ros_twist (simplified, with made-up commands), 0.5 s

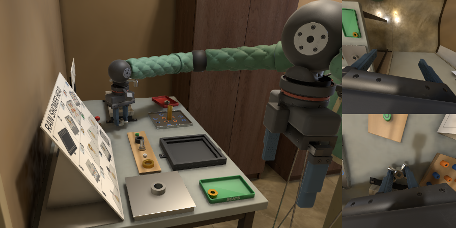R 874 -225 31, 0 0 -100, 77 64 0, 32. L 560 469 252, 0 0 -100, 0 100 0, 110. Base. Camera 784 811 493, -10 -92 -38, -99 9 5

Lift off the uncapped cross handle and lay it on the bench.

right_twist: {linear: {x: 0.000, y: 0.000, z: -0.030}, angular: {x: 0.00, y: 0.00, z: 0.00}}
right_gripper: {position: 0.000}
left_twist: {linear: {x: -0.001, y: 0.000, z: 0.000}, angular: {x: 0.00, y: 0.00, z: 0.00}}
left_gripper: {position: 0.110}
cmd_vel: {linear: {x: 0.000, y: 0.000}, angular: {z: 0.000}}
